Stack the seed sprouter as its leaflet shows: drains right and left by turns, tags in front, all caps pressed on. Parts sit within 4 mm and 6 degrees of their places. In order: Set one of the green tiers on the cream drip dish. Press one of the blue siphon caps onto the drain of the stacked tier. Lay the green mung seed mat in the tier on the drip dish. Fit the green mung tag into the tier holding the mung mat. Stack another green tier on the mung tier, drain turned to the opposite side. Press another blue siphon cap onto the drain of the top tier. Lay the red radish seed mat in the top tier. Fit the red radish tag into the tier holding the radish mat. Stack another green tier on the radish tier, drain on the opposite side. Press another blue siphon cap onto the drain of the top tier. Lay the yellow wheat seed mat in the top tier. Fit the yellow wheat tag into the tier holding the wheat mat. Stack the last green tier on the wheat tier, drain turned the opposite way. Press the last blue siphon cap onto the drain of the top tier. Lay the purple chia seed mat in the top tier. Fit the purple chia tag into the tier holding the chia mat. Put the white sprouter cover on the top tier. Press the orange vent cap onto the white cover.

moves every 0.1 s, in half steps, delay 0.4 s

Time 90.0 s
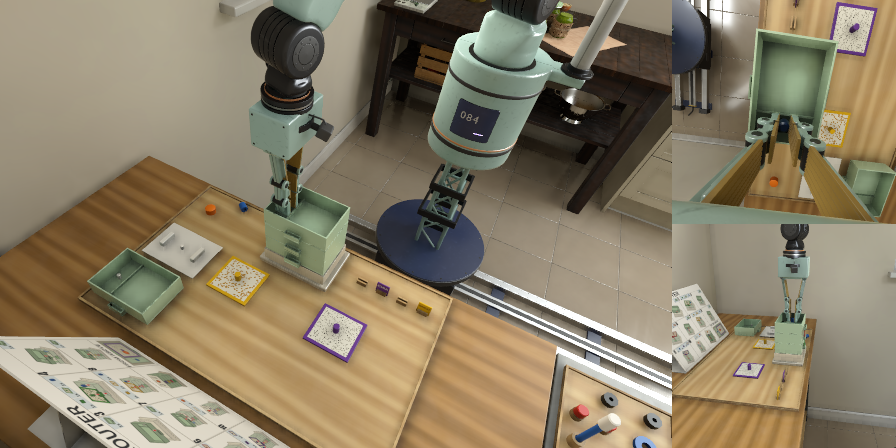C547 R486654409499600500452500412017e541478459

R500494500
R500492500
hold
hold
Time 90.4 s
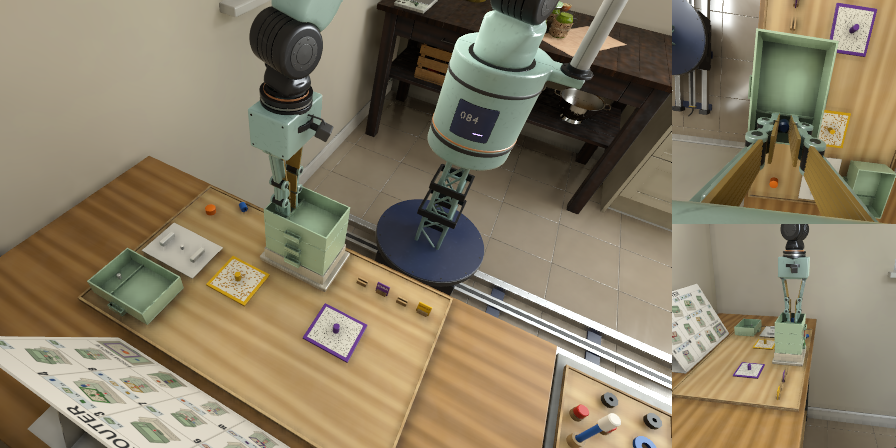C547 R486654409500600500452500412017e541478459

hold
R500504500
R500506500500500500510
R500506500
hold
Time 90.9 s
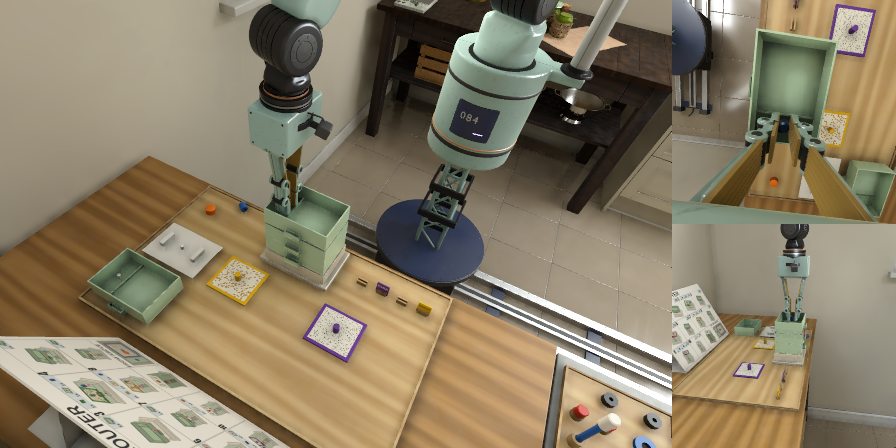C547 R486653409500600500452500412017e541477460

hold
hold
hold
R500480500500502500500
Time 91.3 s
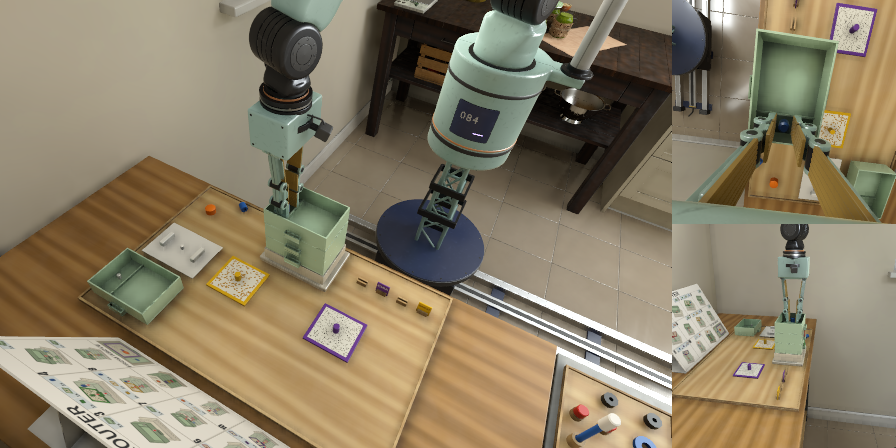C547 R486654409500600500452500412027e541478459

R500458500500506500500
R500430500500514500500
R497418497500520500500
R485430486500522500500
R469454470502524499507
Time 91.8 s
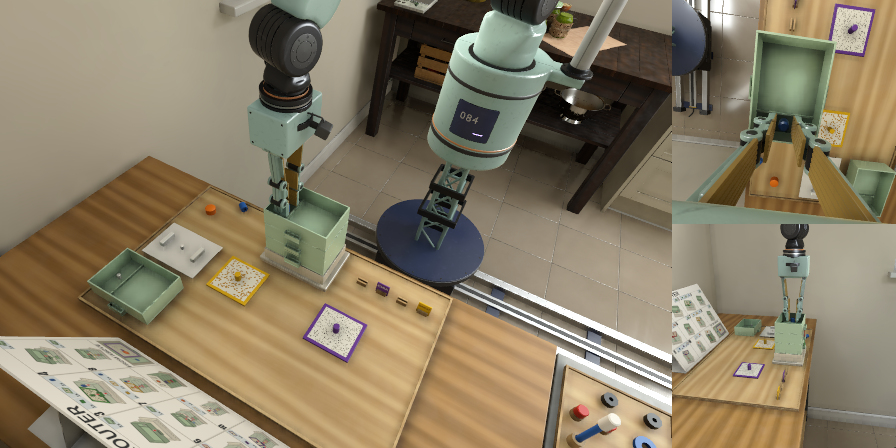C547 R486652408500600500451500413027e541477460

R444490445502526499500
R427516427502528499500
R418530418500530500500
R418538418498530501500
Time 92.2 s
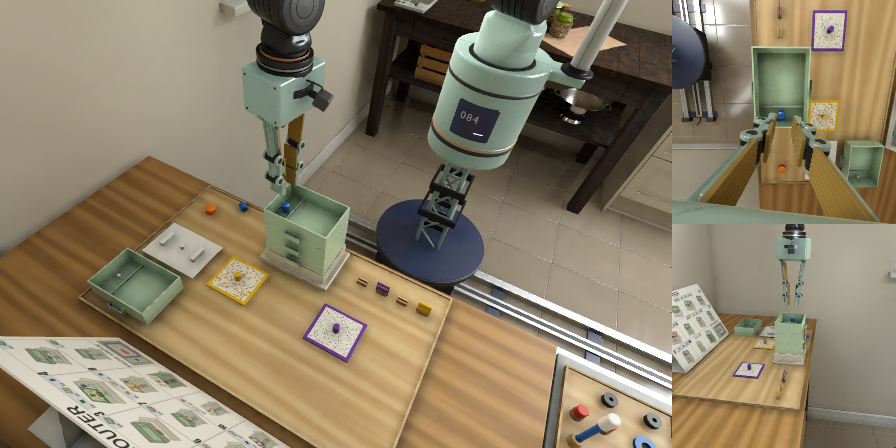C547 R485636407499600499439499421027e547469464

R434552436497530503500
R456572456497528503500
R477600476497528503500
R493620492497530505500
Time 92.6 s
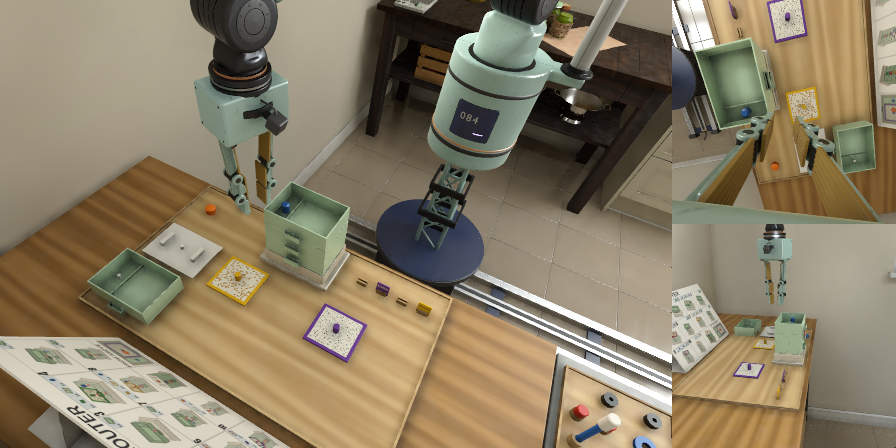C547 R469639392501600501424502435034e539481457

R499628498496530506500
R502618499495528504500
R500592500497520503500
R500564500499512503500
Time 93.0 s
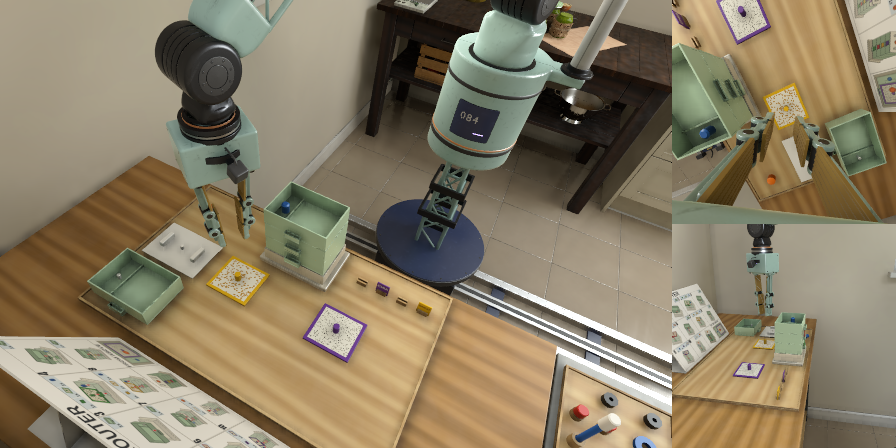C547 R461655384502600502412503453034e531500449

R500532500499506503500
hold
hold
hold
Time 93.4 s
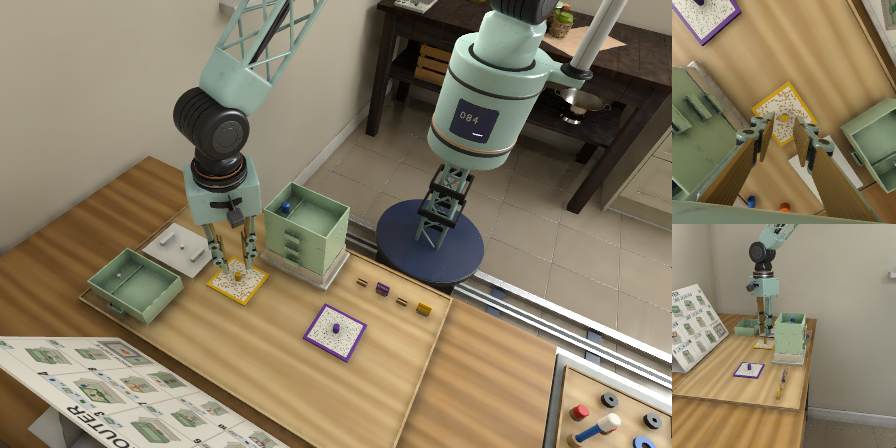C547 R461677384501600501405501469034e526513444

R500516500
R499530498
R499540498
R500534500
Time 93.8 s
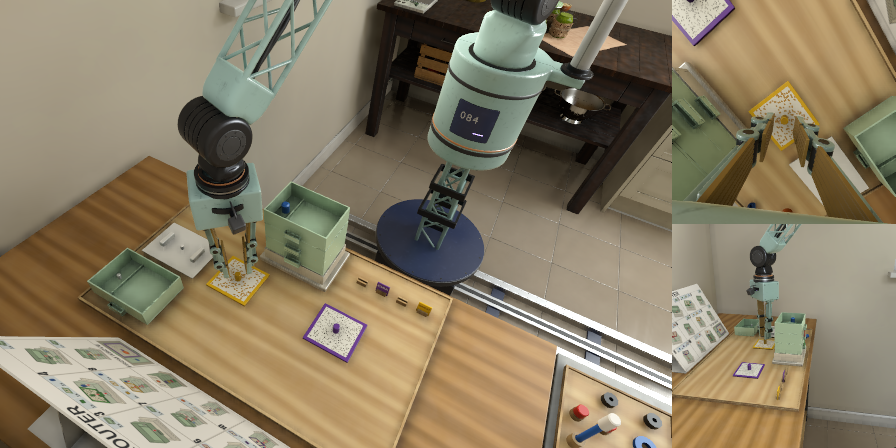C547 R461679384500600500404500471034e525515443

R501520502498500501500
R500508500
hold
R500498500500500500474
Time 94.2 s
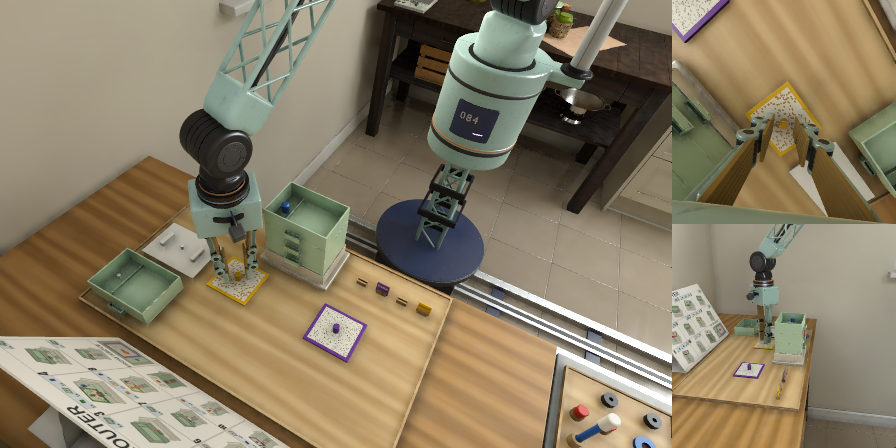C547 R461685384500600500404500471034e524519442

R500500500
hold
hold
hold
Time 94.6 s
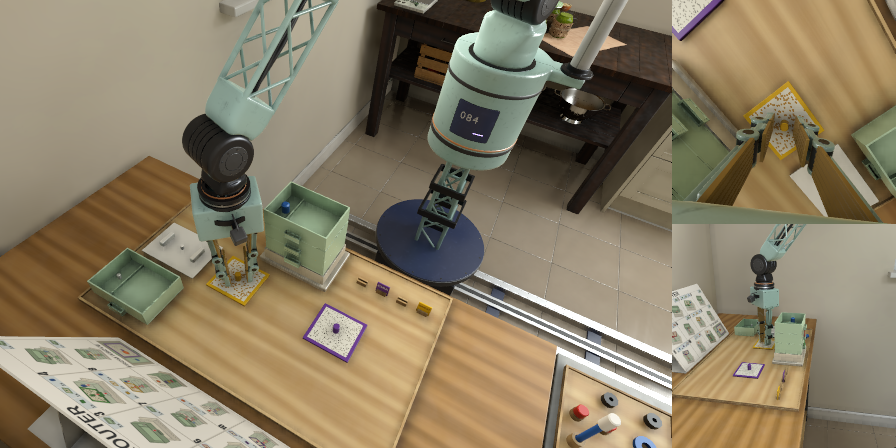C547 R461687384500600500404500471034e523521442

hold
R500500500500500500495
hold
hold
hold
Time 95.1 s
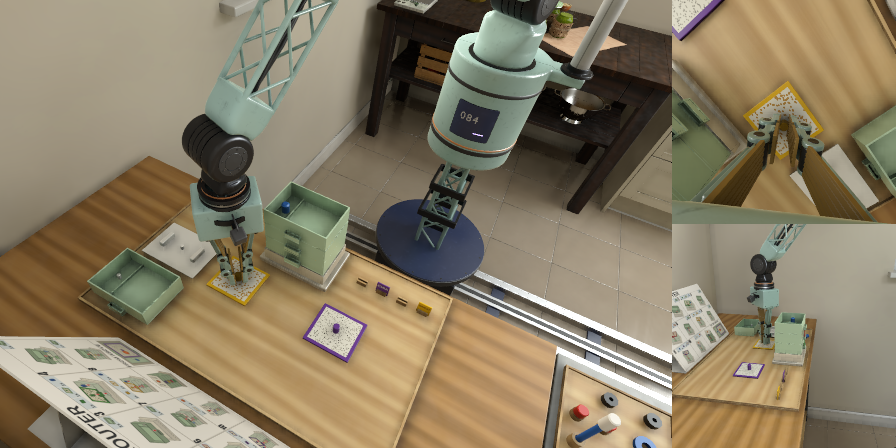C547 R461687384500600500404500471012e523521442

hold
R500482500
R500458500
R500426500
R500406500
R500388500
R500380500
R507380502
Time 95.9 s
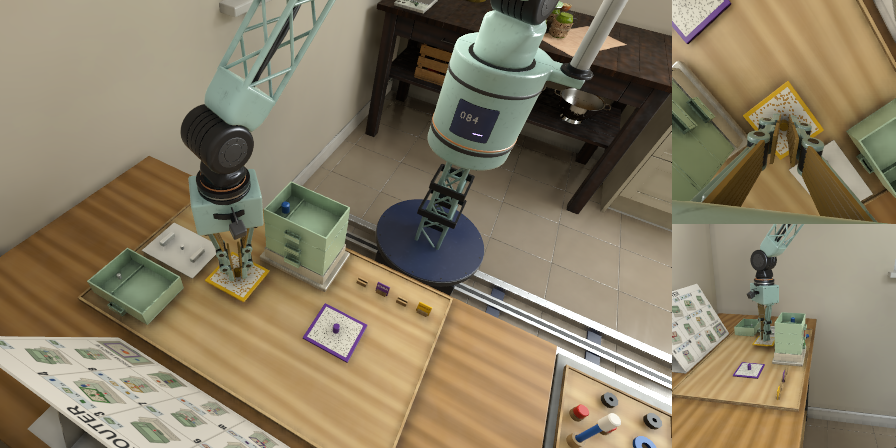C547 R461681384500600499404499471012e524517443

R517382507
R542398518
R568422528
R592452537
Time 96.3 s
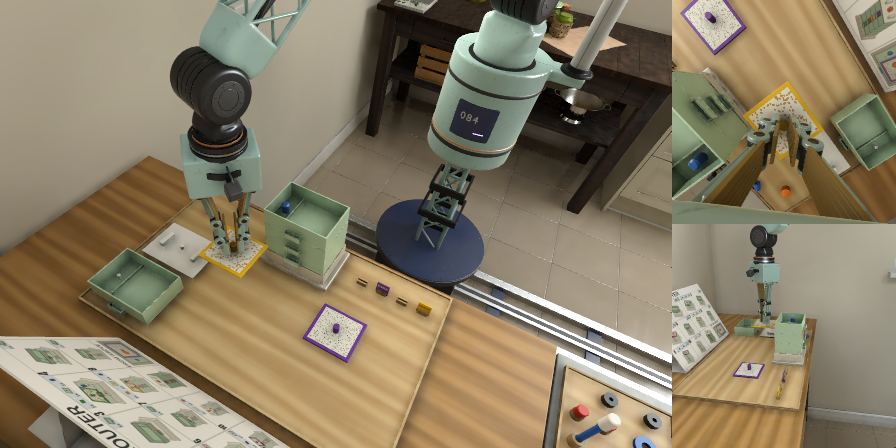C547 R461661384499600499404499471012e529503448

R607474542
R612488545
R607492542
R590498535
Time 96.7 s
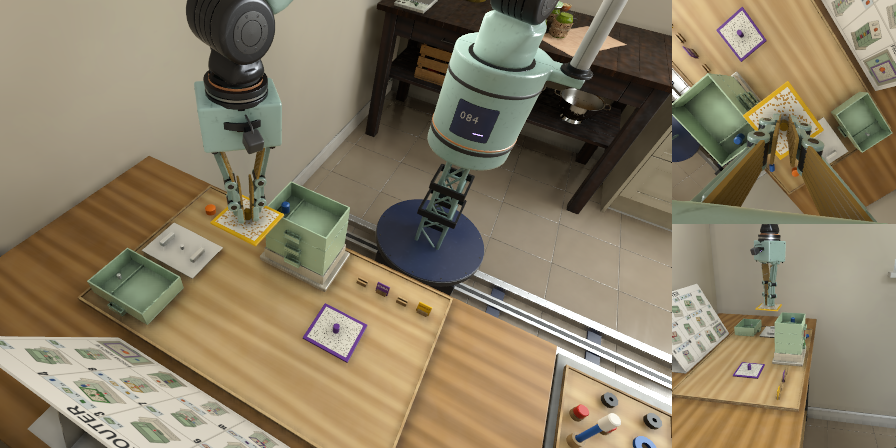C547 R472638388499600498404498471012e539485454

R568508528
R539522516
R517532507
R504526501
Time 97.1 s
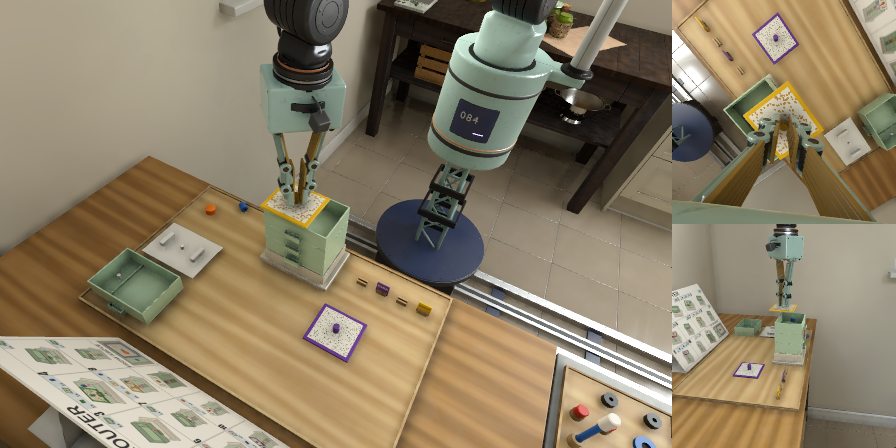C547 R495635397498600498404497471012e552469459

R500510500
hold
hold
hold
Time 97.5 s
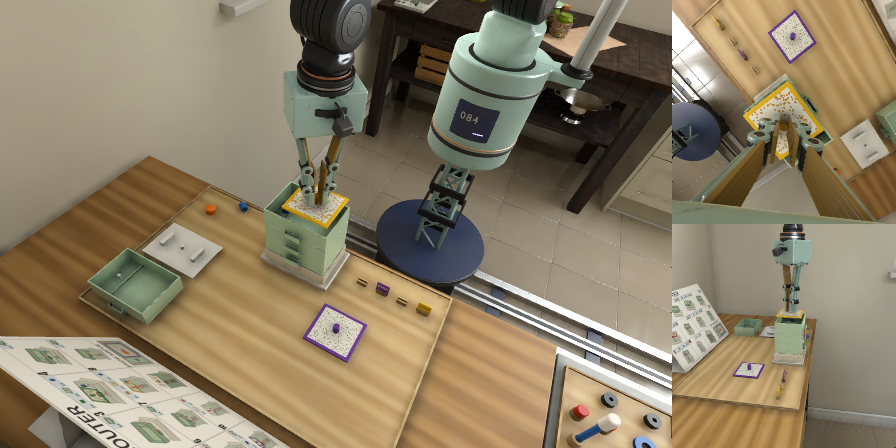C547 R502640400500600500404500471012e555467459

hold
R500516500500502500500
R500534500
R497546499
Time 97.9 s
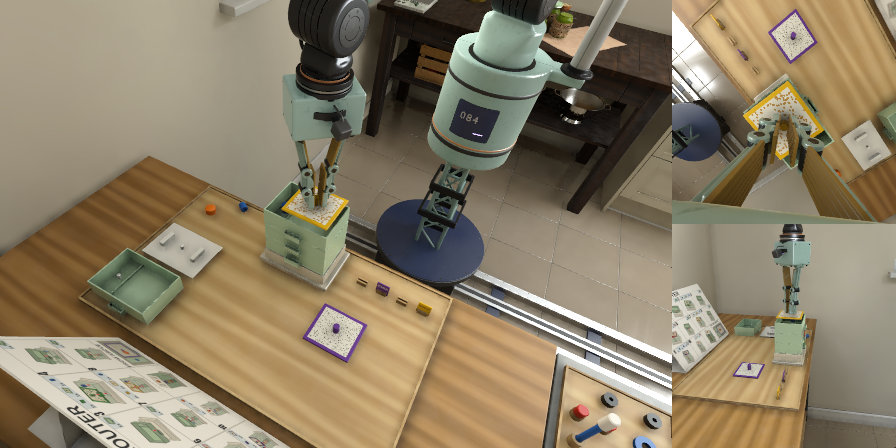C547 R502640400500600500404500471012e555468458

R500542500
R500536500
R500530500
R500522500
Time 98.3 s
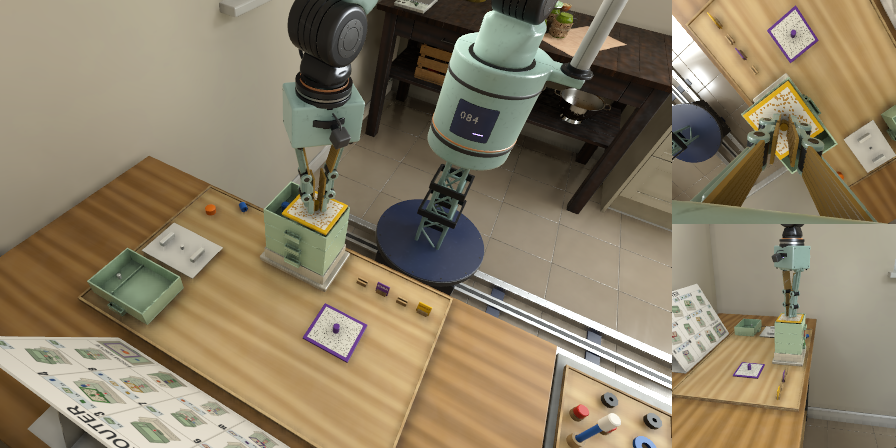C547 R502645400501600500404501472012e553470457

R500516500
R500510500
hold
hold
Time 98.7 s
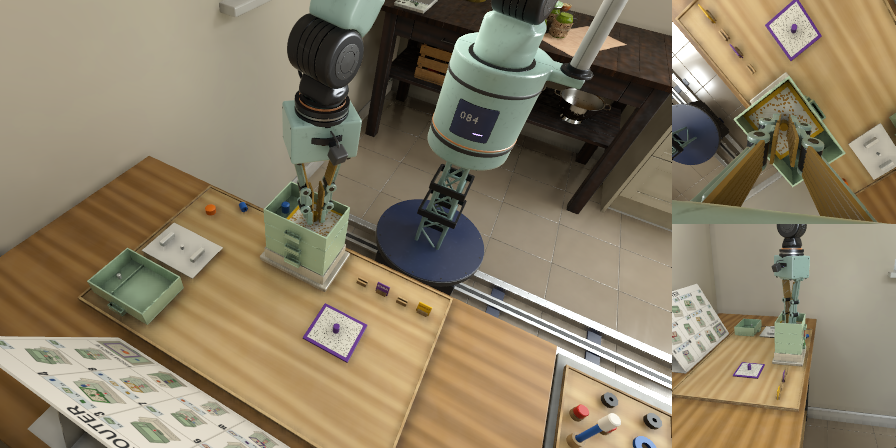C547 R502653400500600500404500472012e551474454

hold
R500500500500500500515
hold
hold
hold
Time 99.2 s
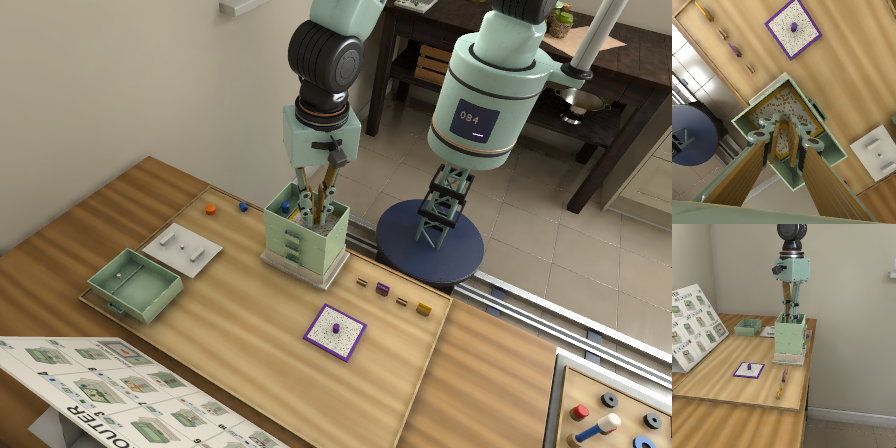C547 R502654400500600500404500472012e550476453

hold
hold
hold
hold
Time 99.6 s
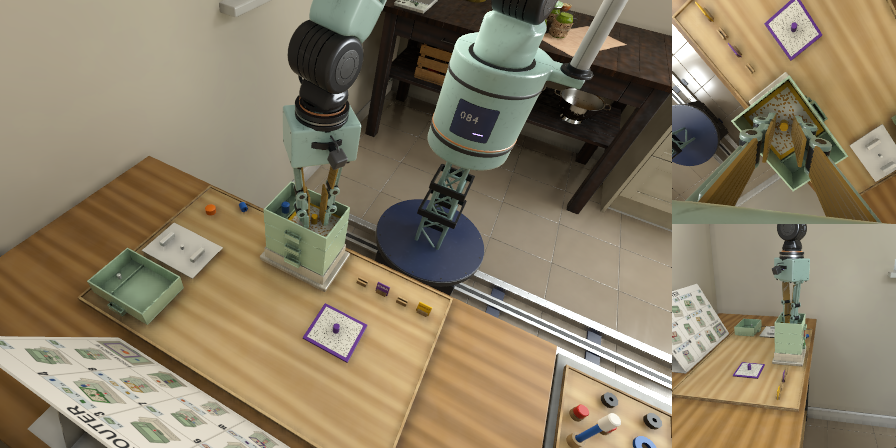C547 R502654400500600500404500472028e550476453

R500484500
R502462499500504500500
R509438497500512500500
R518430492500518500509
R539442483502524499500
R560464471502526499500
R584498461502526499500
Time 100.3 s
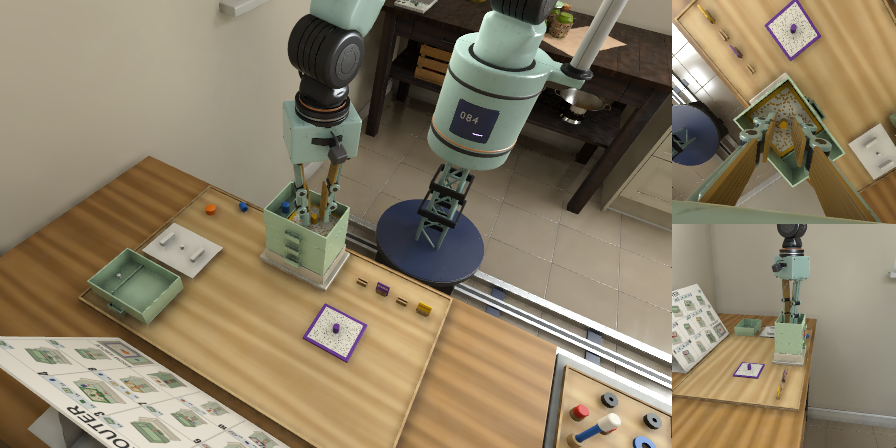C547 R502651400500600500404500473028e551473454

R597522457500526500500
R602536453499524498500
R604540452499524498500
R602540453499524498500
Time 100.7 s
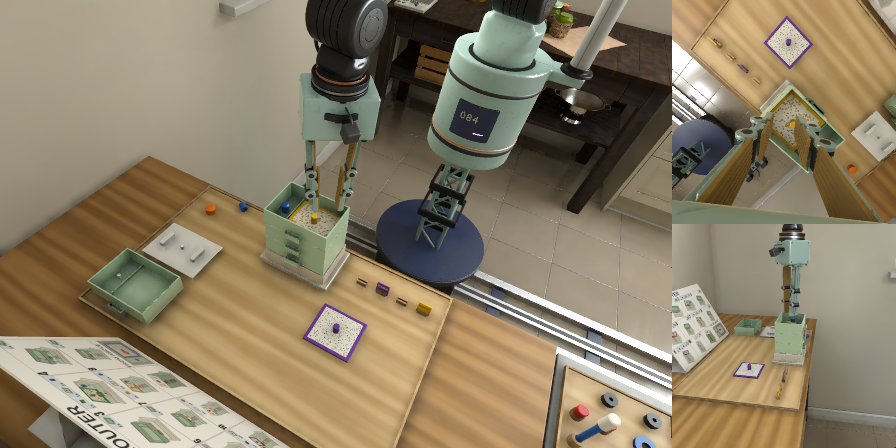C547 R510639397500600500401500489037e560465457

R605542454499524498500
R602542453499524496500
R601546454499524496500
R592558459499524498500
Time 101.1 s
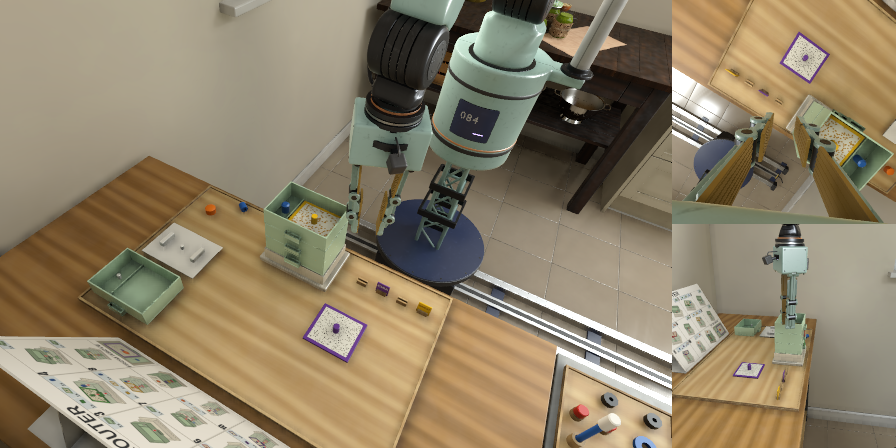C547 R528644388499600500400499505037e571467447

R581574465497526499500
R556586473497526497500
R535588484497522497500
R515574493497516497500
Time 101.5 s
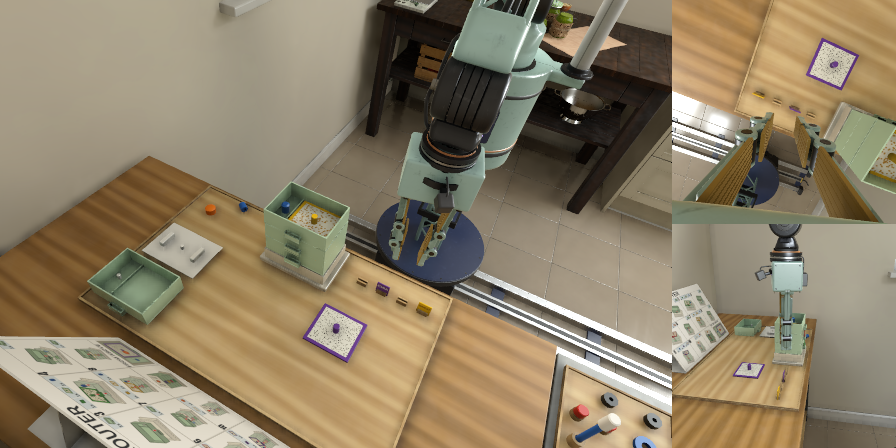C547 R550653378499600501403499524037e582471436

R506552498497510497500
R498524501
R497510499
hold
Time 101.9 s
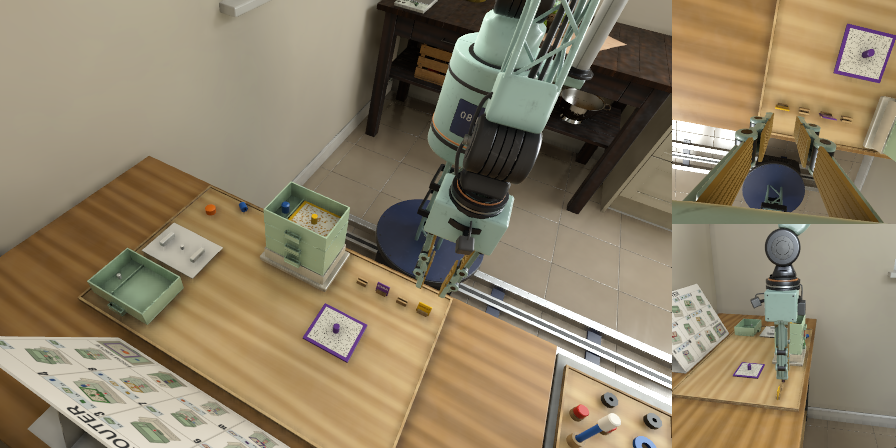C547 R566671371499600501410499543037e587483423

hold
R498510501500498500500
R498520501500496500500
R499530498
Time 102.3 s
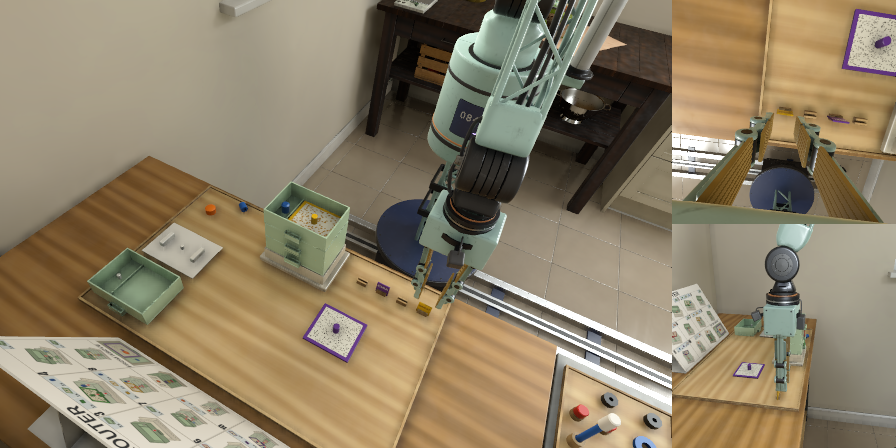C547 R566678371500600500412500547037e585488420

R500528500
R500518500
hold
R500500500
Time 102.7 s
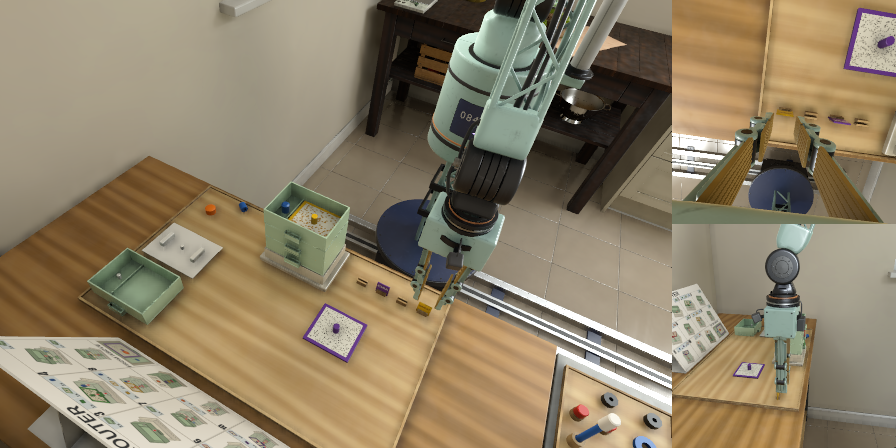C547 R566680371500600500411500546037e585490419

R500500500499498503485
hold
R500500500500500500500
R500500500
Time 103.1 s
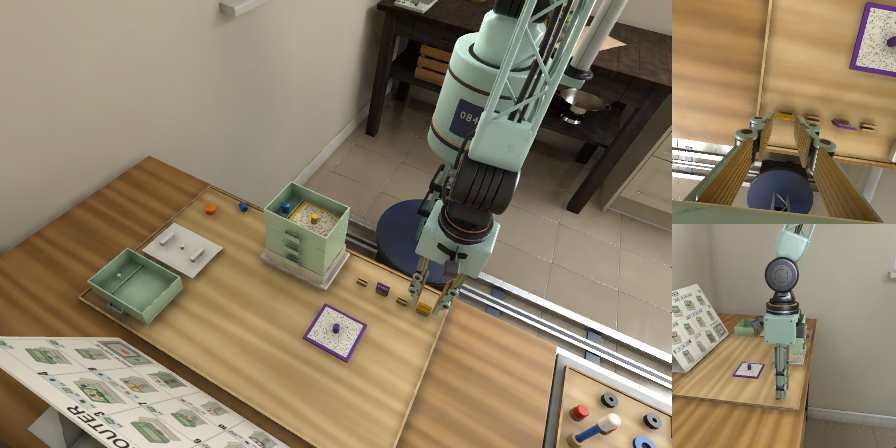C547 R566684371500600500411500546037e584493417

R500500500
hold
hold
hold
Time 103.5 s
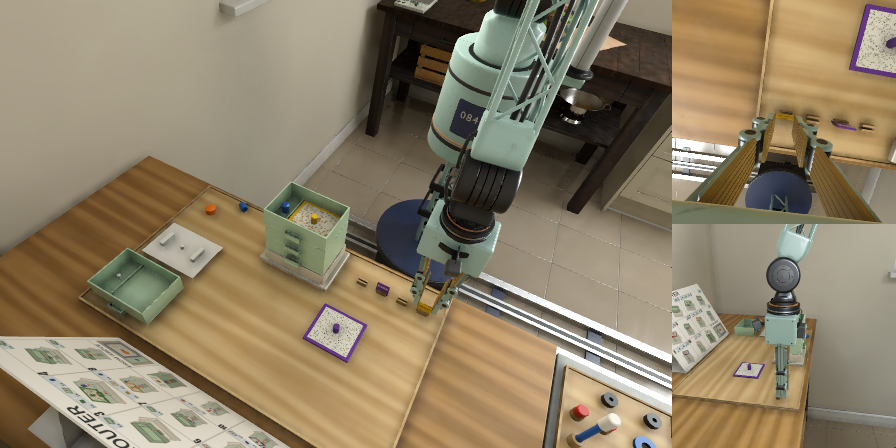C547 R566684371500600500411500545030e584493417

R500480500
R498458501
R494428506
R484412514
R462402532502502499500
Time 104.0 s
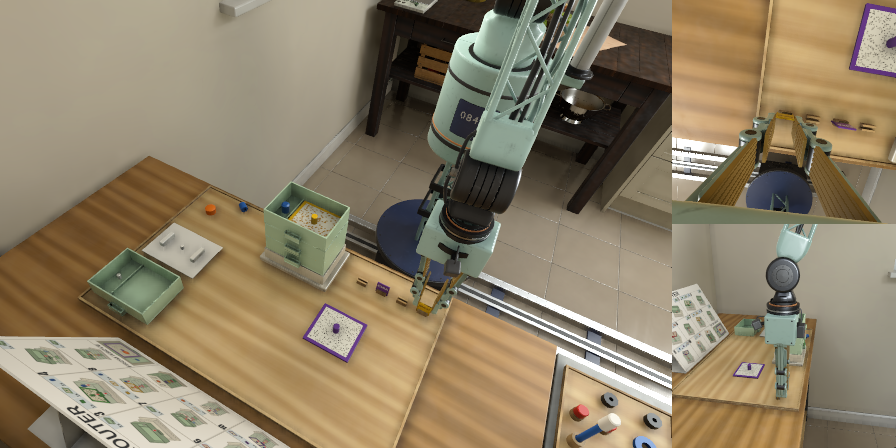C547 R566684371500600500411500545029e584493417

R442404547
R423420560
R413434567
R406444572
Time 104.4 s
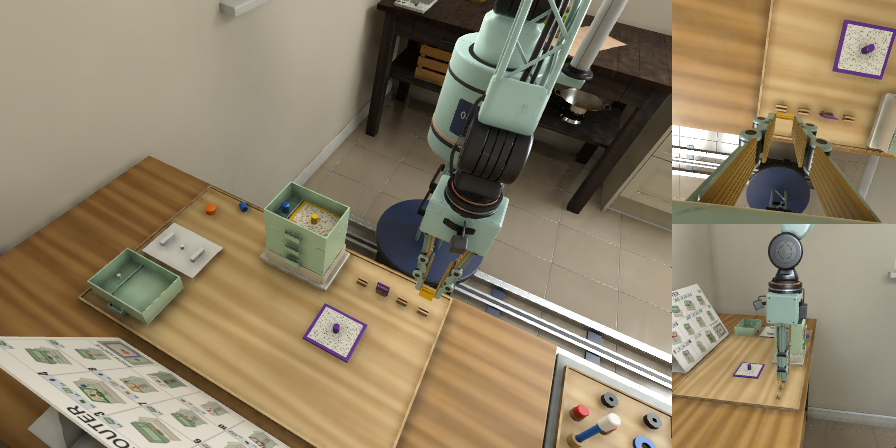C547 R564668373499600499411500545029e586482425

R405444574
R405444576503502501500
R406446573
R406446573
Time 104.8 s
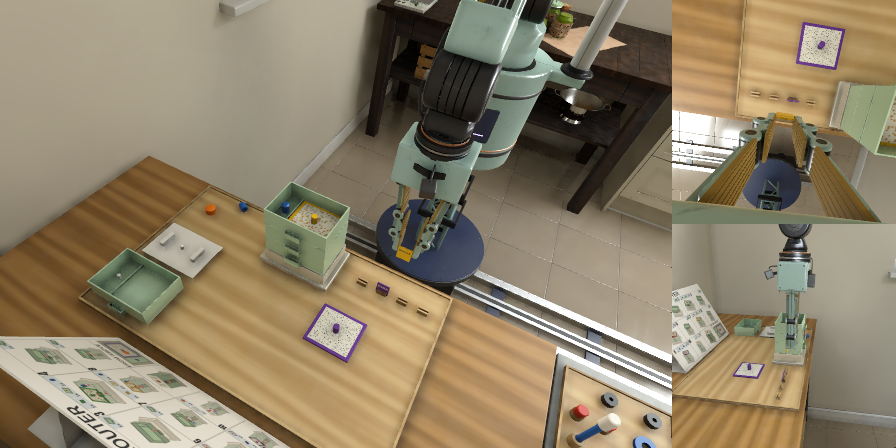C547 R548652386500600498411501546029e579469440

R406448573505502503500
R412464570
R422488562
R439526546
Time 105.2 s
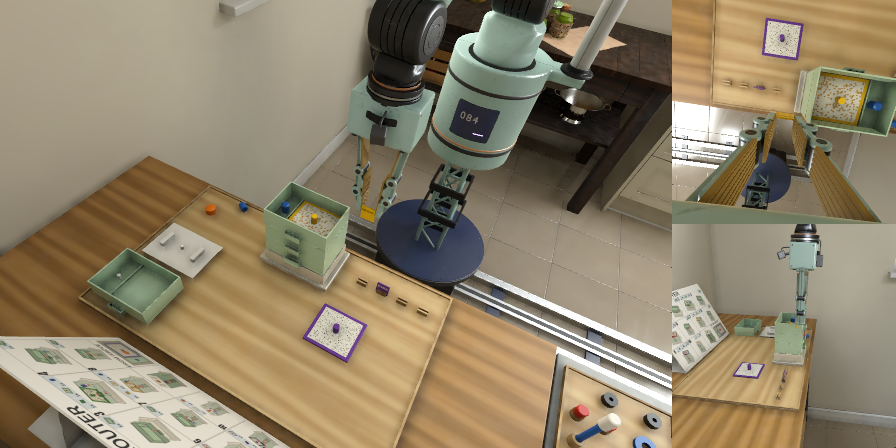C547 R530641399501600498411502546029e570460456

R458556531
R478568516
R494556506501502502500
R501530502
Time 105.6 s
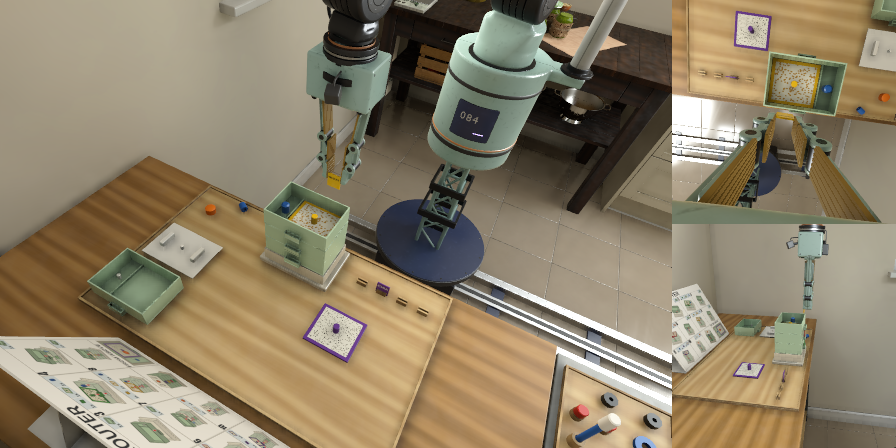C547 R511634415501600499412501547029e562456468

R498512501
hold
hold
R499504498500498500500
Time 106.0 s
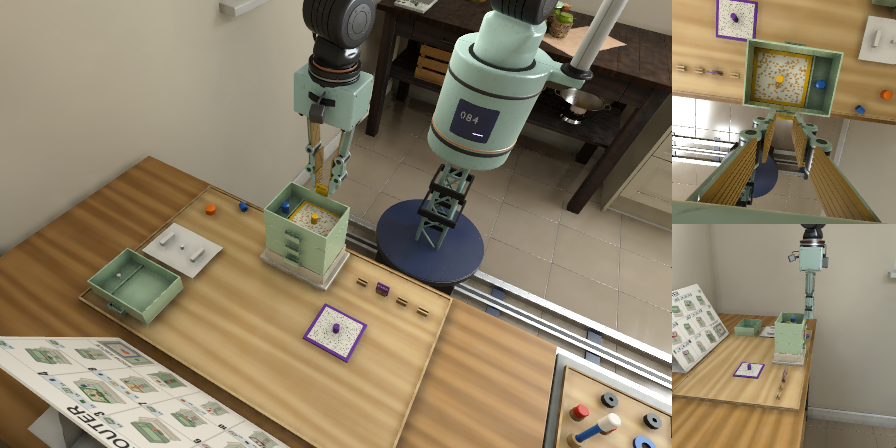C547 R507645418501600500412501548029e554463465

R499508498499496503500
R500514500499496503500
R500516500
R500516500
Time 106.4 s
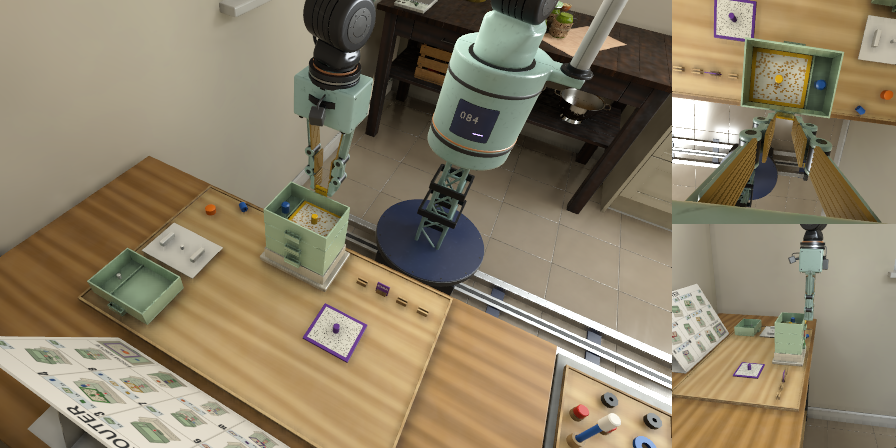C547 R506646418500600500412500548029e553464465

R500514500
R500512500500494500500
R498510501500490500500
R498506501500492500500
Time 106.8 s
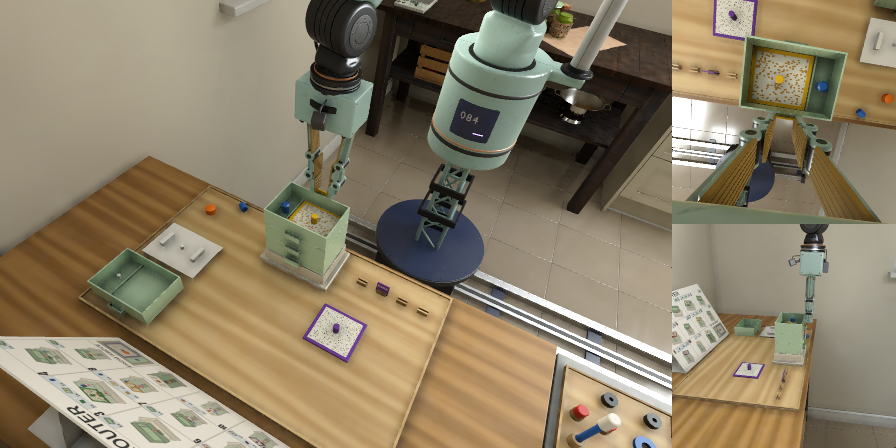C547 R506649418499600499411500546029e553465464

R500502500
hold
hold
R500502500500500500510
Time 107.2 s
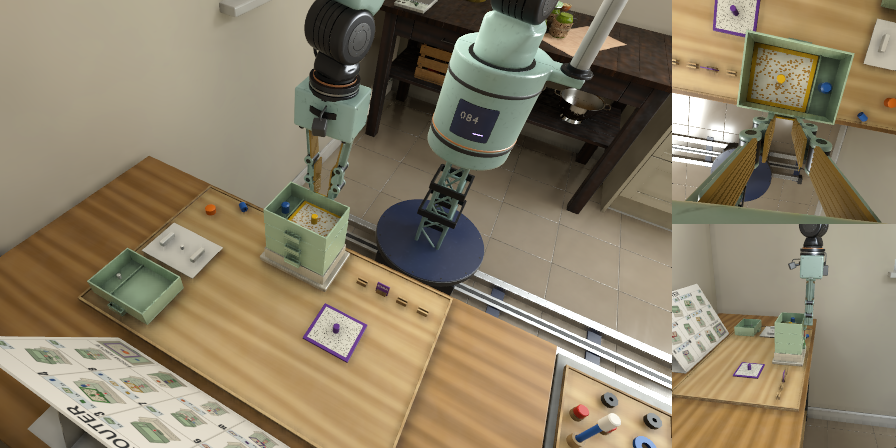C547 R506651418499600499409500542029e551467463

R500502500500500500509
hold
hold
hold
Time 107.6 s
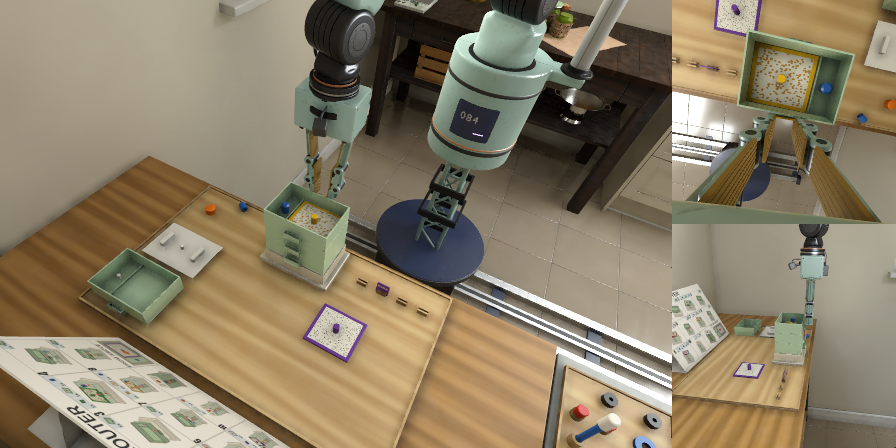C547 R506652418499600499409500541029e551467463

hold
R500486500
R500472500
R501456502
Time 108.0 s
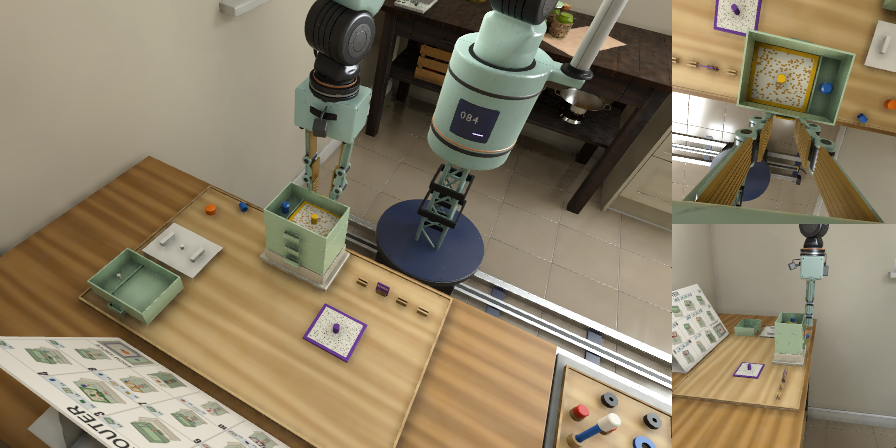C547 R506652418499600499409500541038e551467463

R500452500
R500456500
R500466500
R500482500
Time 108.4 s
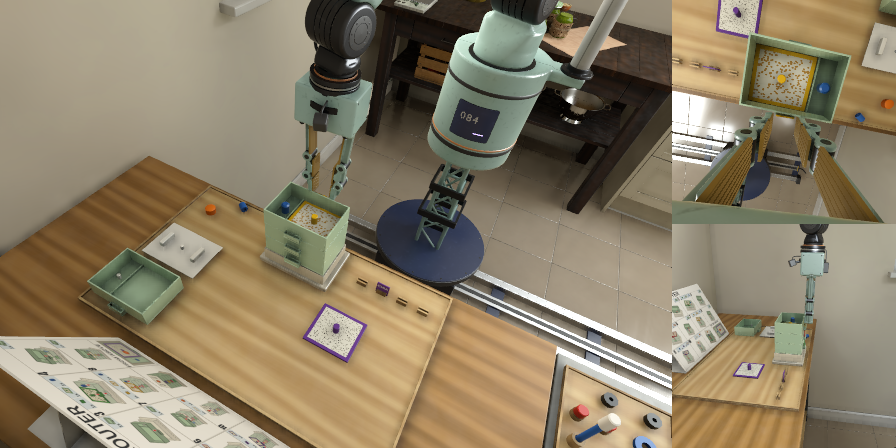C547 R506649418499600499409499541038e552465464

hold
hold
hold
B500499500
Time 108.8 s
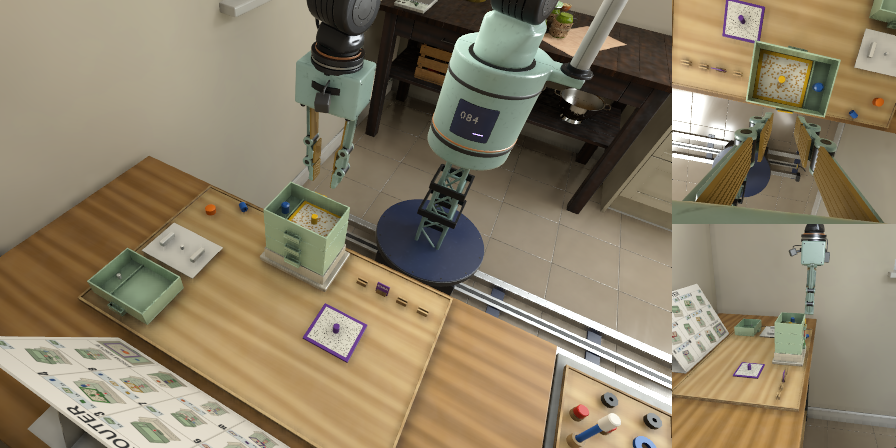C547 R506640418499600499409499541038e556460468

B500492500
B500479500
B500464500
B500452499
B500447499
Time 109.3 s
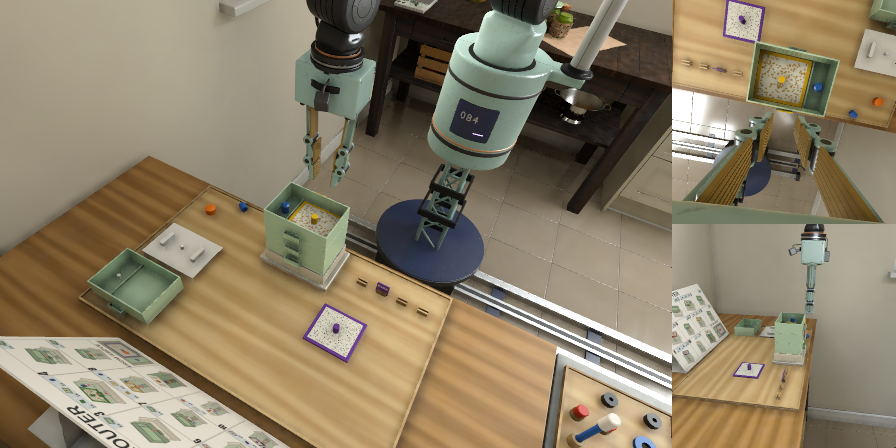C547 R506639418499600499409499541038e556460468

B500447500
B500454500
B500464500
B500479500
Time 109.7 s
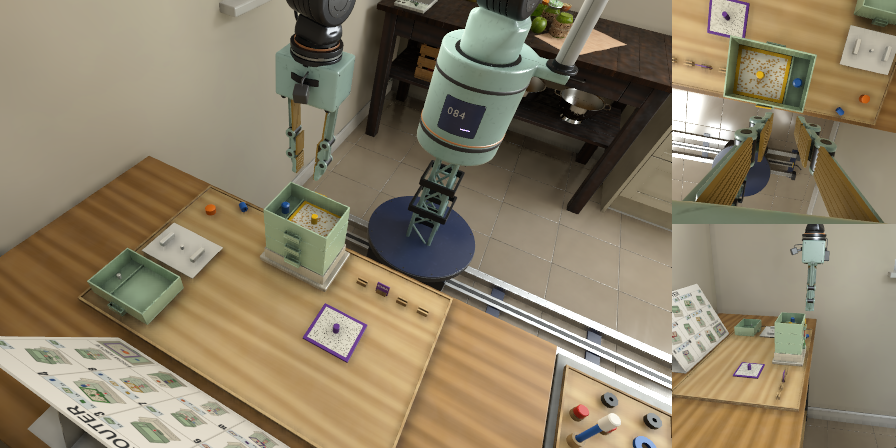C547 R494639424499600499409499541038e545459474

hold
hold
hold
hold
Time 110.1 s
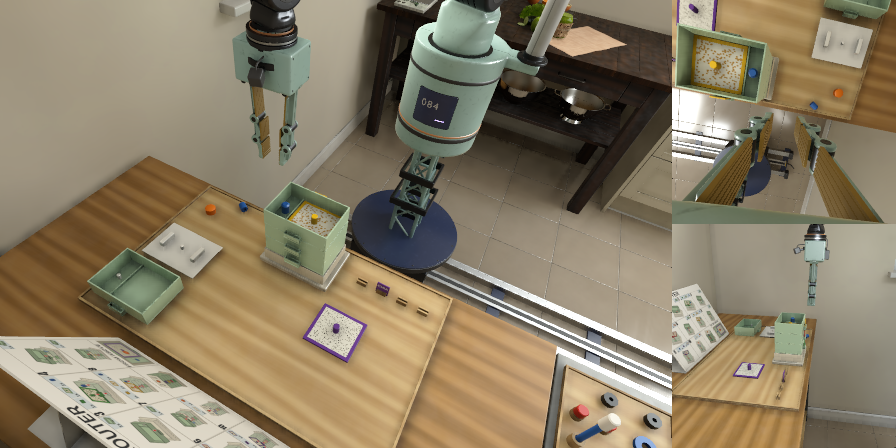C547 R476639434500600499409500541038e527460484

hold
hold
R485506488500492500540
R470514472500480500540
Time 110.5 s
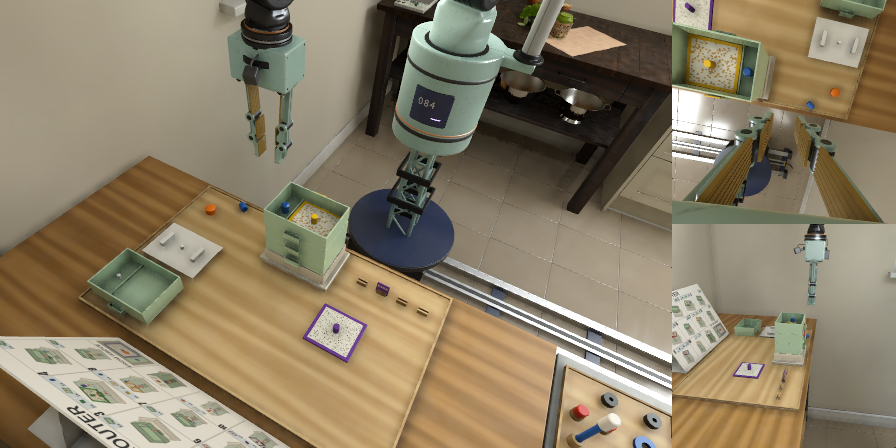C547 R475639435499600499409500541038e526460485

R448526452500468500540
R432532436500458500540
R420536424500450500540
R413540417498446501540
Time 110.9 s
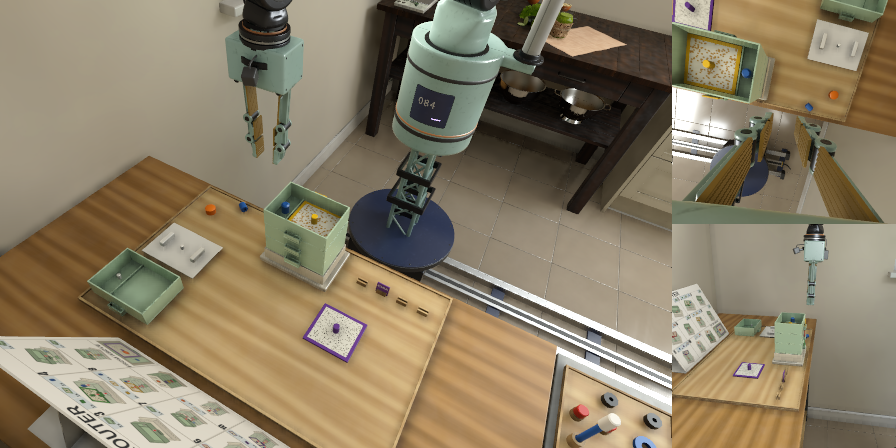C547 R473640433499600499407499537038e525460484

R413540417497444503540
R411540418497444503540
R411542416497444503540
R409542417495444504540
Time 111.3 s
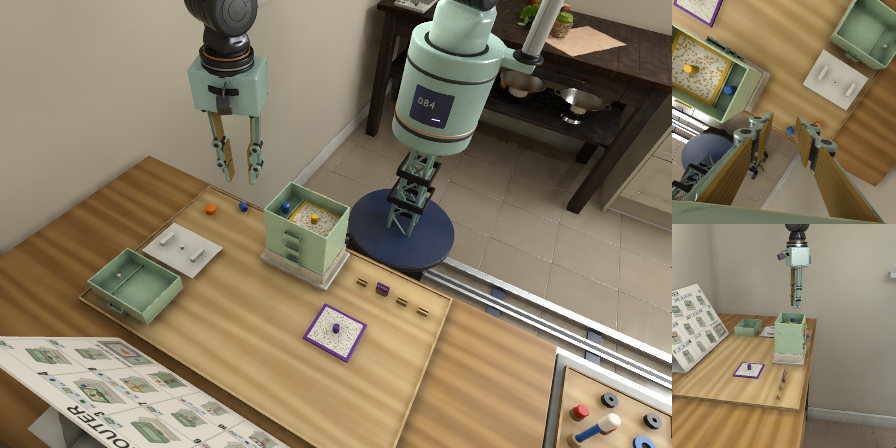C547 R459647419501600500400501506044e516473476

R411542418496444506530
R411540418496444506500
R416542420496448506500
R418540426494450506500
